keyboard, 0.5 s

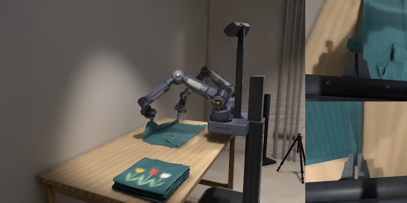R 245 545 2431, -21 97 12, -85 -24 46, 6. L -7 449 1988, 26 67 70, 92 6 -40, 4. Base. Camera 604, 0 16 99, 100 0 0

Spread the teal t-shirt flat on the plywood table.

R> d15 s8 i2 j3 L> d48 f3 s26 i2 e16 j4 z2
